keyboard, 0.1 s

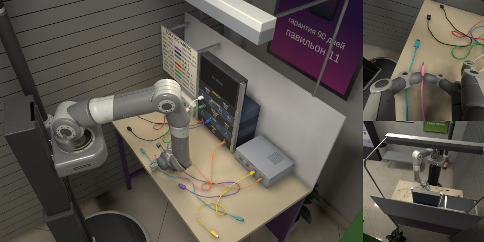R -121 1312 1101, -42 67 61, 75 -13 65, 2, tips 0 -15 158, 30 103 173, 0 10 160, -30 95 176. Camera 1338, 0 69 73, 100 0 0

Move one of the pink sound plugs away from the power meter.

> f3 w2 x2
